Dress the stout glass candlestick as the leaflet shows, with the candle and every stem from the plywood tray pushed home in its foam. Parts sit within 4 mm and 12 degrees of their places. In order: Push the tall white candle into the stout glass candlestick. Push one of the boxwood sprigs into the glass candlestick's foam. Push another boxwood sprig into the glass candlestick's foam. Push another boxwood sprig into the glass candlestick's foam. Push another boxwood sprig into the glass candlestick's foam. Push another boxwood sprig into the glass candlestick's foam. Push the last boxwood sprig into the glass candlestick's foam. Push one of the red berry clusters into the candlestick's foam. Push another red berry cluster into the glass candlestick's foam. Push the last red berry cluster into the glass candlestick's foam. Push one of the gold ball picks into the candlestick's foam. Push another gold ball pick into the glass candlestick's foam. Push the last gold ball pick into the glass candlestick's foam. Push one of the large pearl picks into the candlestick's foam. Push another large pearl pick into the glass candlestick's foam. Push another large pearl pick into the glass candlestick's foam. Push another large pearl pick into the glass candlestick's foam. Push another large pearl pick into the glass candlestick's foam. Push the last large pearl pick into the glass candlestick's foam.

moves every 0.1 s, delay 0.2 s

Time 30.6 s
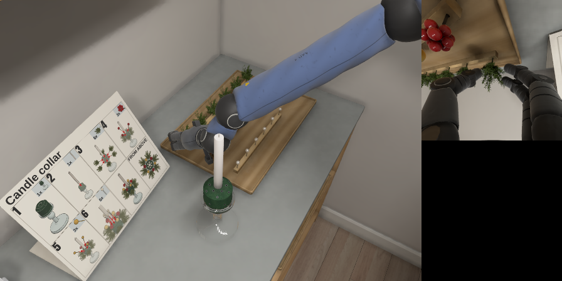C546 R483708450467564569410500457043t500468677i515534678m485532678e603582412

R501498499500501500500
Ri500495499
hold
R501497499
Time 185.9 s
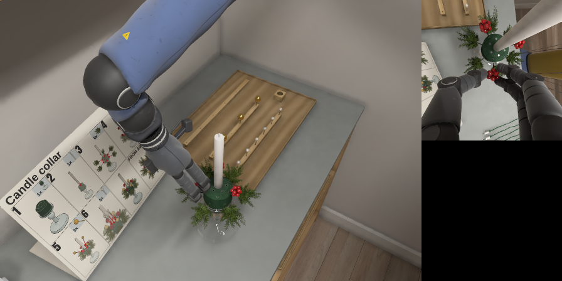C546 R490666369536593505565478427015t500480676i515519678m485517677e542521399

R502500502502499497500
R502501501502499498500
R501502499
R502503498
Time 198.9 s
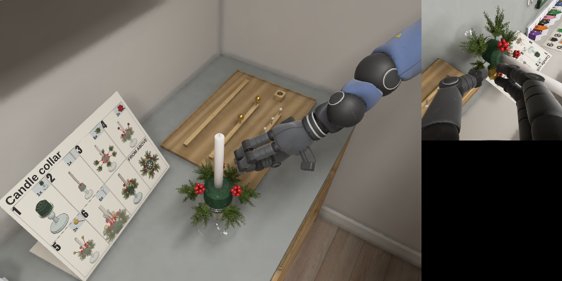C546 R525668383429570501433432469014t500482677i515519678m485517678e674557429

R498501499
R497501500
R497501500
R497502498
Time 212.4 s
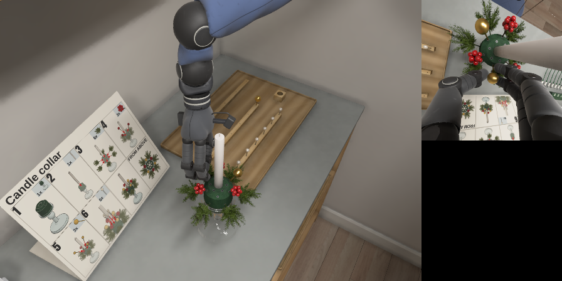C546 R497672385505596472466476409011t500482676i515514678m485516678e590542429

R501498498502498501500
R502497497504499504500
R503497498502502506500
R503498499499505506500t500502500
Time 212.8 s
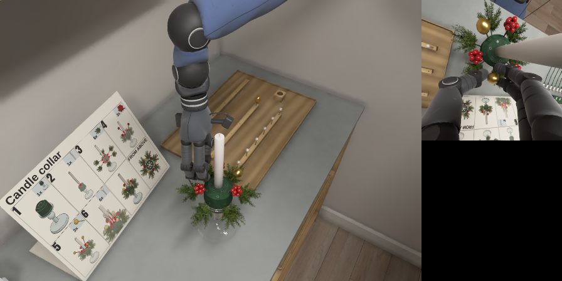C546 R497672384507597475469478408010t500482676i515514678m485516678e587541428

R503499501496505503500m500499500
R501499501494504499500
R499500500495501496500i500499500e492502498
R498500498497499494500
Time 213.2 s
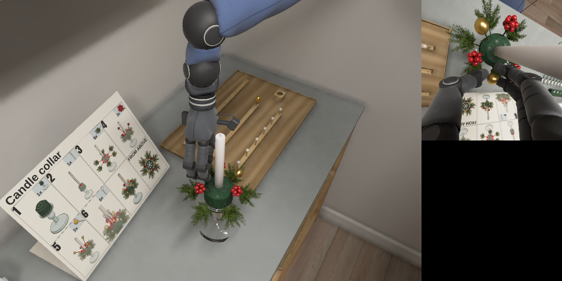C546 R497672385500596472465474410010t500483676i515514678m485516678e594543430

R497499497501496494500t500501500
R499498496504495496500
R501498497503498501500
R502497499502501505500
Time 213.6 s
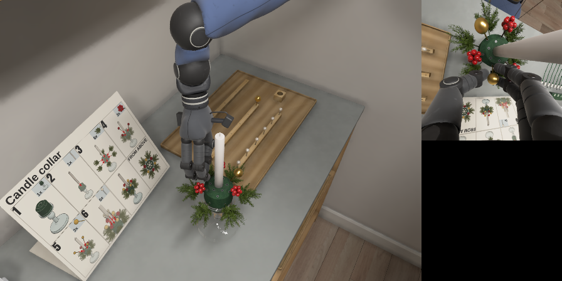C546 R497672384509595471466476409009t500483676i515513678m485515678e586541427

R503497500501502504500
hold
hold
hold
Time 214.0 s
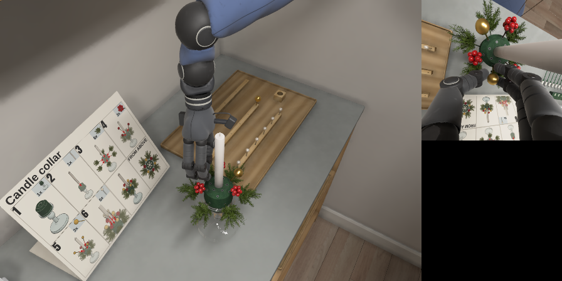C546 R497672385504596473466476409009t500483676i515513678m485516678e590542429

hold
Rt500499500
R501498499499500500500t500500499
R501499499498501500500
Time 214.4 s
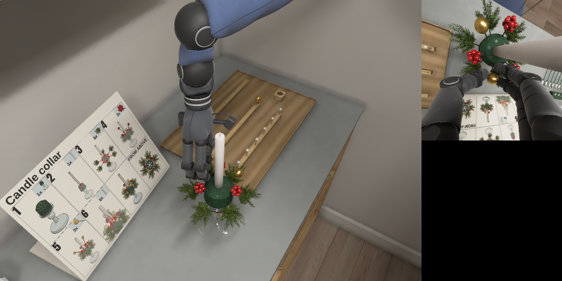C546 R497672384504596473466476409009t500483677i515513678m485516678e590542429

R500499499498501499500t500501500
R500499499498501499500
R500499499498502499500
R501500499498502499500
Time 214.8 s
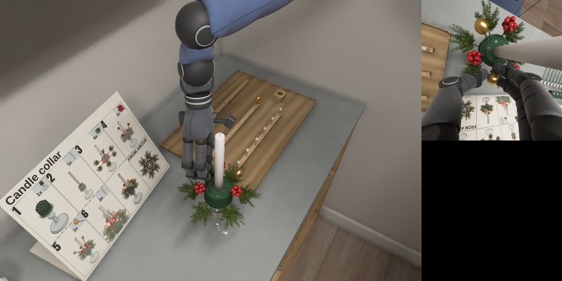C546 R497672385505595470465474410010t500482676i515513678m485516678e591542429

R501500498499500498500i500503500m500501500
R499499497501496496500
R498498496504494497500
R499498495507495501500
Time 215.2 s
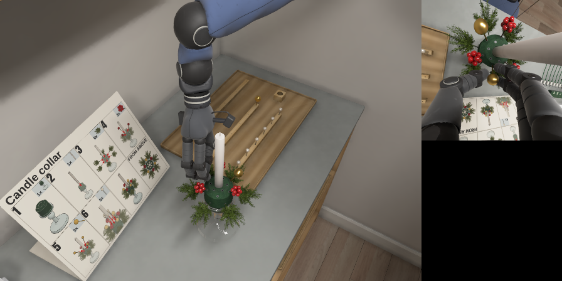C546 R497672385507594468463472411009t500483676i515514678m485516678e590543429

R502497496507497505500
R504496498505501508500t500499500e519496507
R504497500500504508500e524501508
R503498501497505505500t500499500e520507506
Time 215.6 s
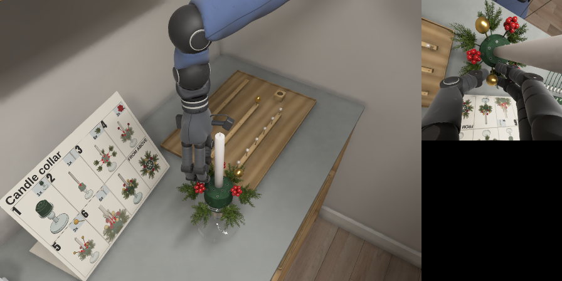C546 R497672384506597476469479407011t500483677i515516678m485516678e587541428

hold
hold
hold
hold
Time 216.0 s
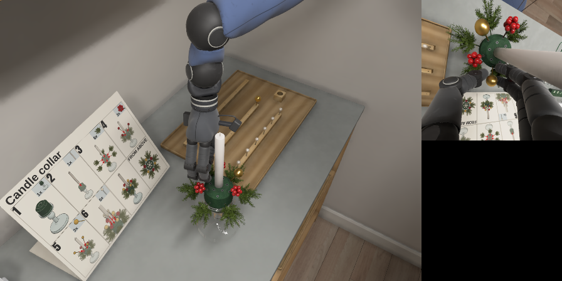C546 R498672384499597474466476409012t500482677i515516678m485517678e594542430

hold
hold
hold
hold
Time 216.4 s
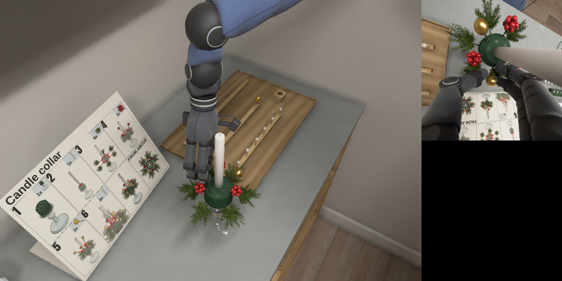C546 R498672384499597474466476409012t500482677i515516678m485517678e595541430

hold
Rt500498500i500502500m500502500
R501498499t500494500i500507500m500506500
R501497500
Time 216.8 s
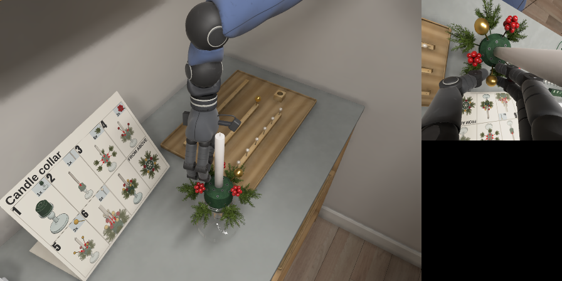C546 R498672384499597474466475409012t500482677i515516678m485517678e595541430

R500496500m500505500
R499496500
R498496500
R498495501
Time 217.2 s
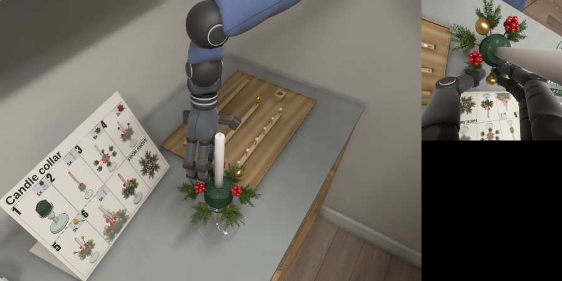C546 R498671385499597474466475409024t500476677i515523678m485522678e595541430

R497493502
R497491503
R498490503
R499489503
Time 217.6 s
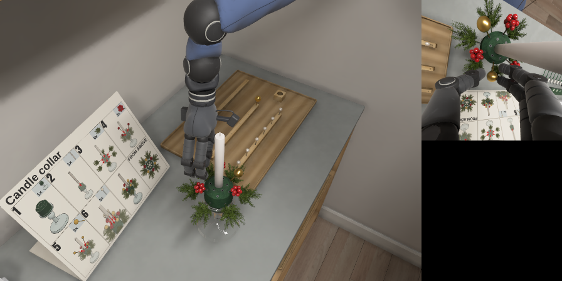C546 R496669386499597474466475409025t500476677i515523678m485523678e595540430

R499489502
R499491501
R500494500
hold
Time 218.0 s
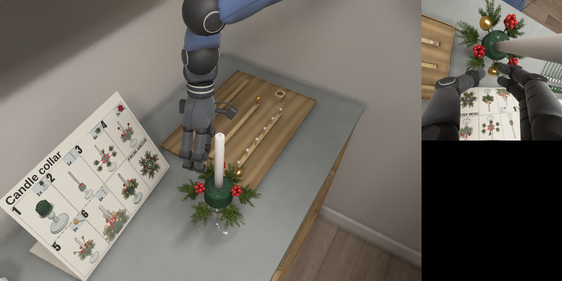C546 R496665388498597474466475409025t500476677i515523678m485523678e595538430

hold
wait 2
R500500499499500499500
R499502498498500497500
R499504498497500495500
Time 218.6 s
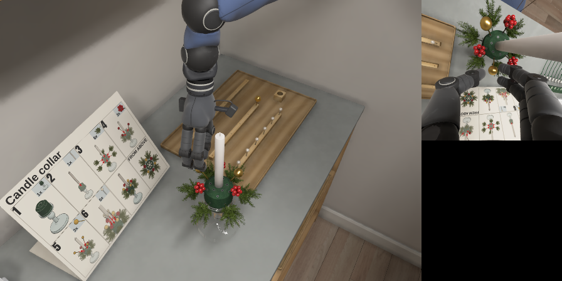C546 R496665388499597474466475409025t500476677i515523678m485523678e596538430

R498506497497500495500
R499506497498500496500
R500505497499499497500
R501503497
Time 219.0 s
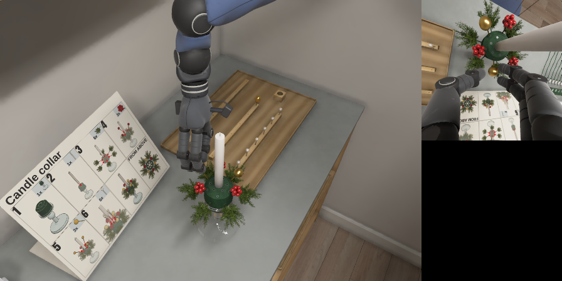C546 R495667388505595470464474411025t500476677i515523678m485523678e591539429

R501501497500500500500
hold
hold
Rt500505500i500496500m500495500
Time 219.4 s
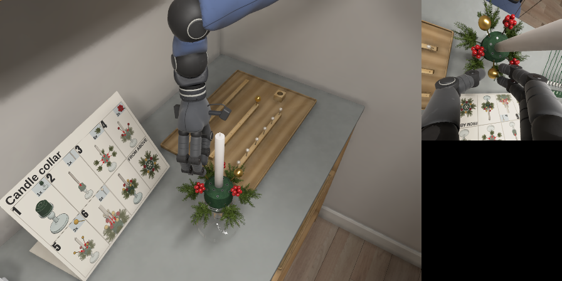C546 R495669387507595469464473411025t500476677i515523678m485523678e589540428

hold
Rt500505500m500495500
Rt500503500i500496500m500496500
Rt500503499i500499500m500498499
Rt500505498i500497499m500497499
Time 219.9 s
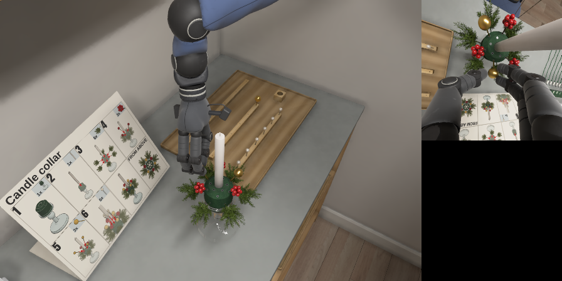C546 R495669387507595469464473411017t500480677i515520678m485519678e589540428

R501498498501500501500i500498499
R501497498502500503500i500497499m500497499
R502497498502500504500t500504499
R502497498503500504500e507498502
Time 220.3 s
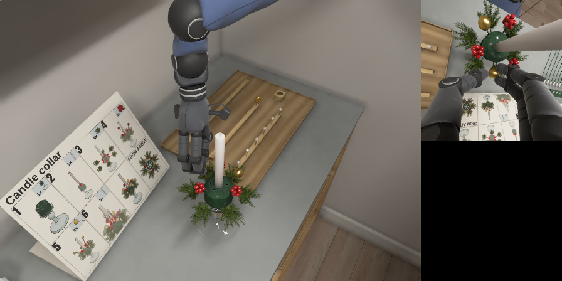C546 R495669387506595470464474410014t500482676i515519678m485518678e589540428

R502497497503500503500
R501497497502501503500
hold
R501498499501500501500
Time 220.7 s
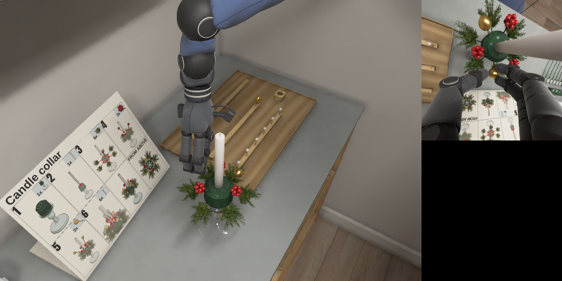C546 R496668387501596473466475409013t500482676i515519678m485518678e593539429

hold
hold
hold
R501500498
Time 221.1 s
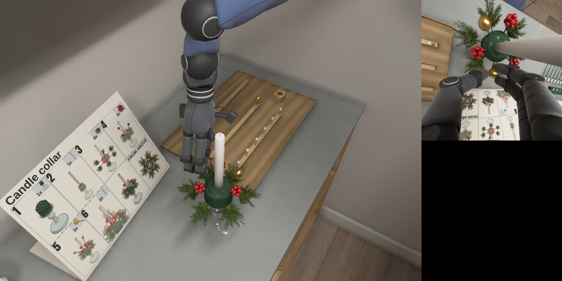C546 R496668387499597475466476409013t500482676i515519678m485518678e594539430

hold
R502501497
R502501497
R502501497
R502500497
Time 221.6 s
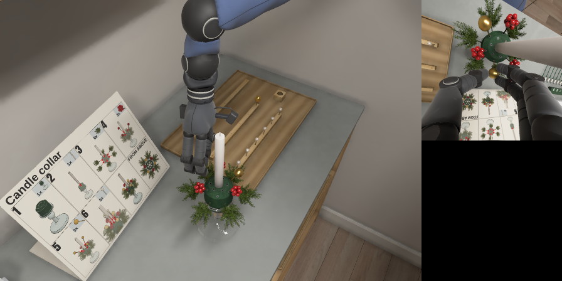C546 R496669387499597474466476409013t500482676i515519678m485518678e594540430

hold
hold
hold
Rt500502500i500498500m500498500
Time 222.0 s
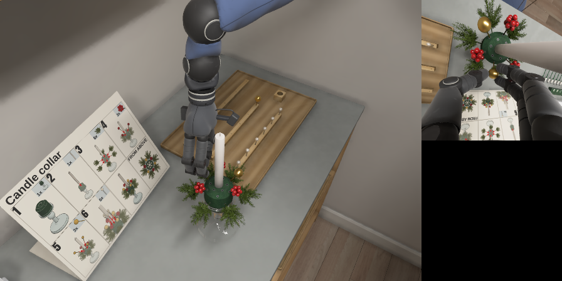C546 R497669386499597475466476409014t500482677i515518678m485518678e595540430

R501498498t500501500i500500501m500499500
Rt500498500i500502500m500502500
R501496499t500497500i500503500m500503500
R500489501t500496500i500504500m500505500
R500481504t500492500i500507500m500508500
R500480508i500505500m500506500
R501484513500500501500
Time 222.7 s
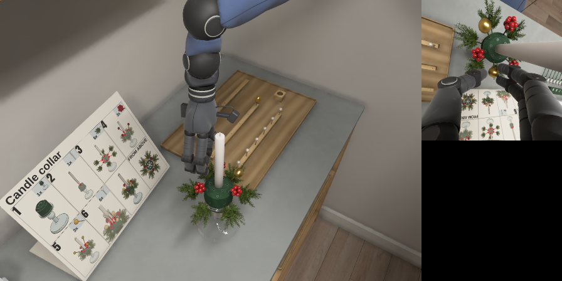C546 R497666387499597475466476409020t500479677i515522678m485521678e595539430

R503492525499501502500e515497504
R505499538499502504500t500499500i500501500e521500505
R509506549499503506500
R513510554500503508500
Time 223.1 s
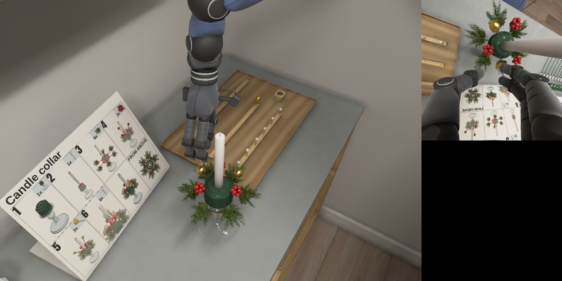C546 R498661396497596474465474410031t500473677i515526678m485526678e600536431

R518514556501504510500
R519515554502505511500e547516507
R522516552503506511500e547514505
R524516551504507511500e549515504
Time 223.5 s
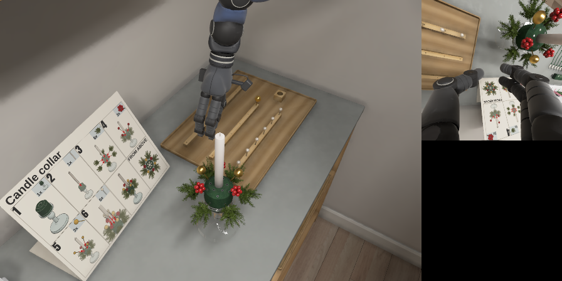C546 R504667419484595474464470412032t500472677i515526678m485526678e616540434

R526517550506507511500e550517503
R527518548507507511500e547516500
R528518547508508511500e546517499
R529517546510508510500e544515496
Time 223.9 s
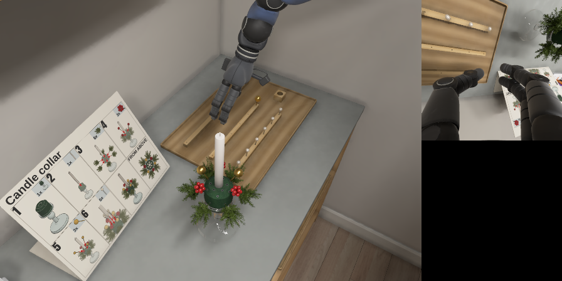C546 R514675442468593482461470413032t500472677i515526678m485526678e637546436

R531519544511508508500e538512495
R531519544512508507500
R532519543512508506500
R534520542512508505500
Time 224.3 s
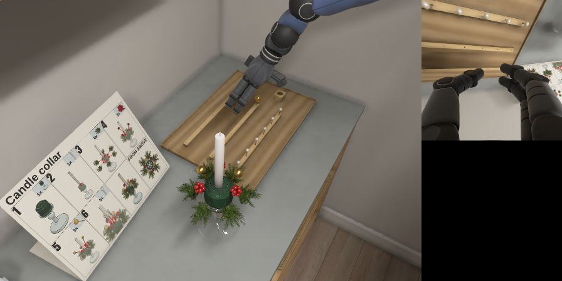C546 R526683462456590499455476414032t500472677i515526678m485526678e655551434

R535520541512507504500e522511495
R535520540512506503500e516509496
R533519537510505502500e511509497
R530517532508504501500e506509498
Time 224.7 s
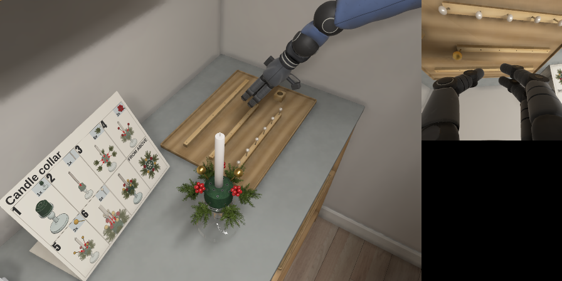C546 R541693481451586518448488416032t500472677i515526678m485526678e667555431

R523514524506503501500
R514509516
R507504507502501500500
hold
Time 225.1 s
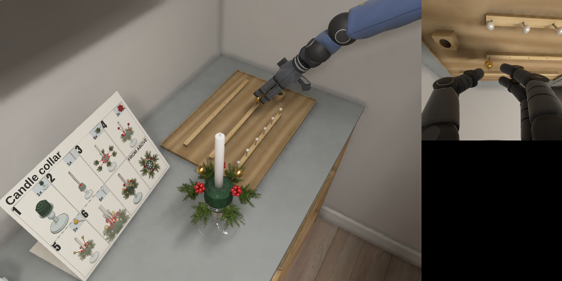C546 R553700494451583528444495417032t500472677i515526678m485526678e671558430

hold
hold
hold
R499502499
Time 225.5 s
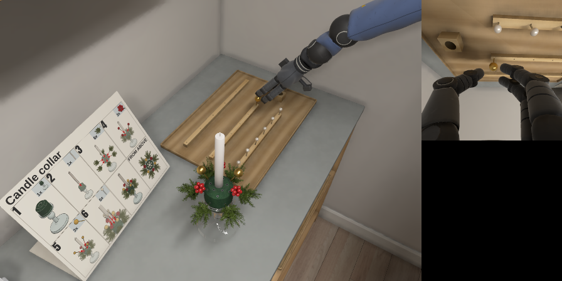C546 R554701496452582529443496418032t500472677i515526678m485526678e671559430

R497505500
R493510502500500501500
R491513503
R492513503
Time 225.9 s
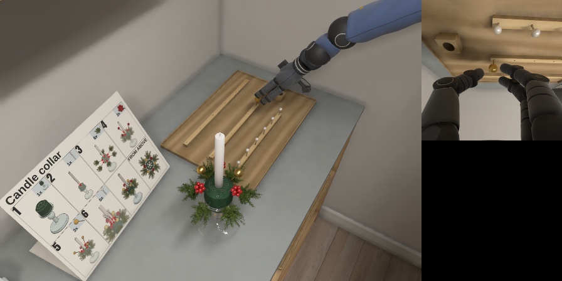C546 R553703496452582529443496418032t500472677i515526678m485526678e670560430

R493511503
R496506502
R499503500
hold
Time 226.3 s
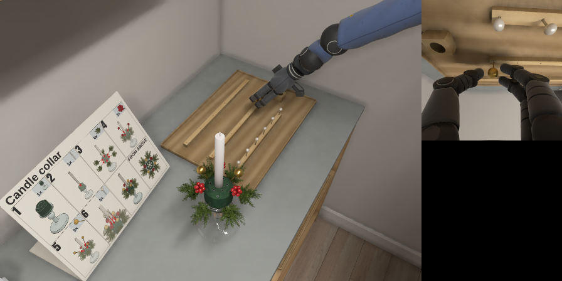C546 R549709498451582529443496418032t500472677i515526678m485526678e664563431

hold
hold
hold
R499497499t500505500i500496500m500496500
R499496499i500495500m500495500
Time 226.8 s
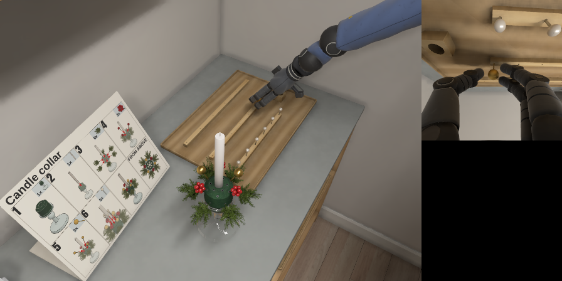C546 R549710498451582529443496418032t500472677i515526678m485526678e663564432

R500496498t500506500i500495500m500495500
Rt500506500i500495500m500495500
Rt500505500i500495500m500495500
Rt500501500i500499500m500499500
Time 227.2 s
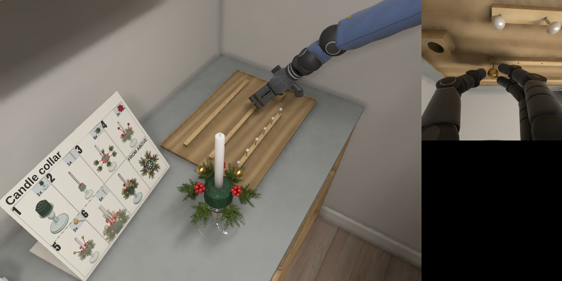C546 R549709498451582529443496418022t500478677i515522678m485522678e663564432

Rt500503499i500497499m500497499
Rm500499499
Rt500504499m500498499
hold
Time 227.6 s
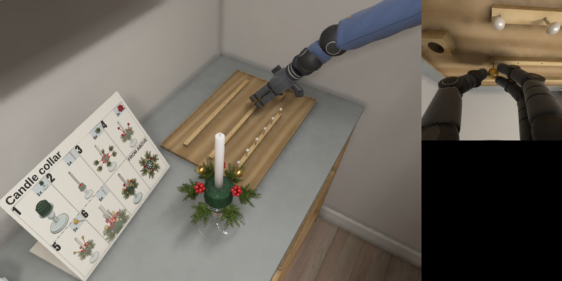C546 R549709498451582529443496418016t500480677i515520678m485518678e663564432

R500496499i500497499
R500494499
R500489499
R501486498
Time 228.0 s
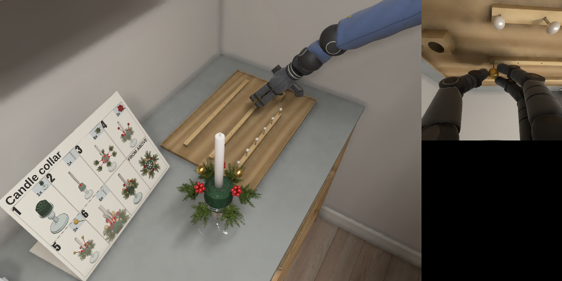C546 R549709498451582529443496418015t500482677i515520678m485518677e663563432

R501482499e502492500
R501480499
R500482499
R500487499
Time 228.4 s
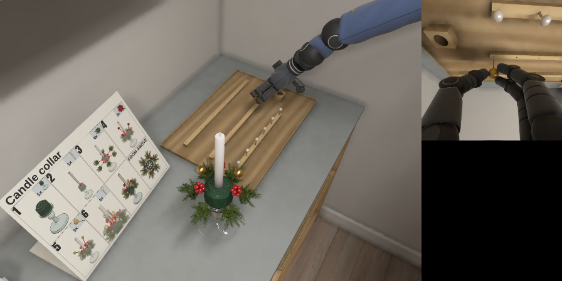C546 R549703498451582530443496418015t500482677i515520678m485518677e665561431

hold
hold
hold
hold
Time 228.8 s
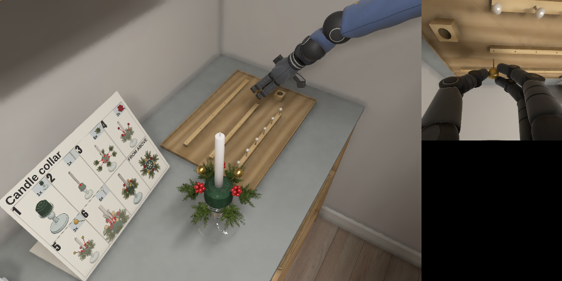C546 R549699498451582529443496418015t500482677i515520678m485518677e667559431

R502487494
R503476489
R505470482500499499500
R507469473500497498500t500503499i500496499m500498500
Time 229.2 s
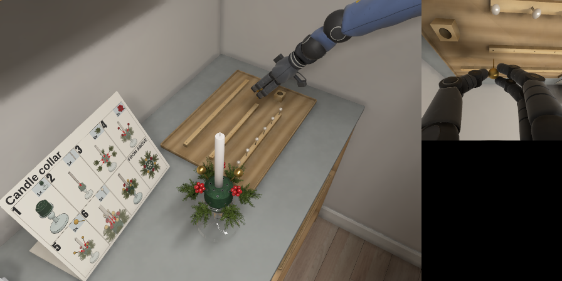C546 R550697497451582529443496418015t500482677i515520678m485518677e669558431

R508467463499494497500
R509465454499492496500t500504499m500497500
R508466448499490495500i500496499
R506468445499487494500
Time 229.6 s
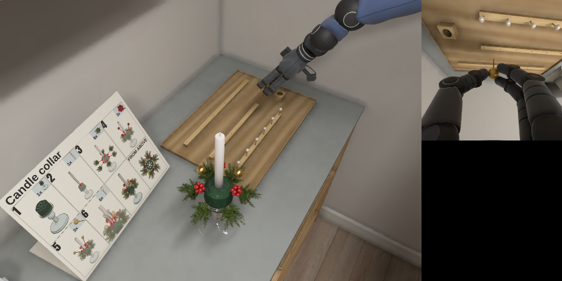C546 R552684485452584526448497414014t500482677i515519678m485517678e680554428

R504471444500486493500i500495499m500498499
R502473444500485492500
R500476444501483491500e498493501
R498477444502483491500e493493503
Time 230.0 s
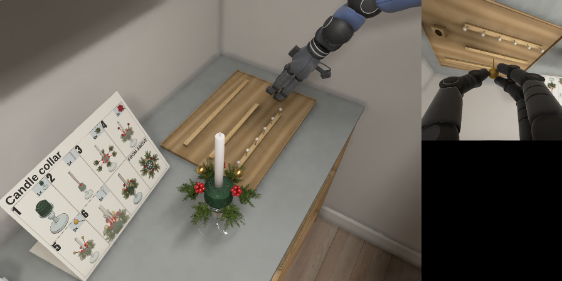C546 R555671462455587519464501407014t500482677i515519678m485517678e690551423

R496479444503482491500e488493505
R495481444503481491500e483493507
R492482445504481491500e477491509
R491484445506481491500e470491511
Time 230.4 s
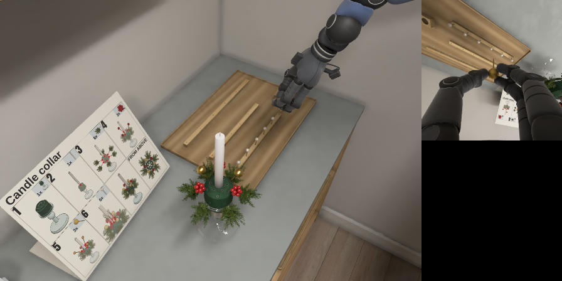C546 R554662438463592512490508401014t500482677i515519678m485517678e690548424

R489485445507480491500e464489512
R487486445507480492500e456488513
R485488445508480492500e449486513
R483489445508480492500e441485512
